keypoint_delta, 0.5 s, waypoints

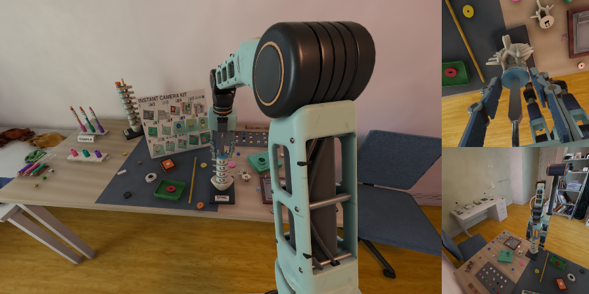R 6 450 518, 0 100 -1, 100 0 -2, 52. Base. Camera 702, 0 63 77, 100 0 0

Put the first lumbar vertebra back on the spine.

R500490501491499500509499500
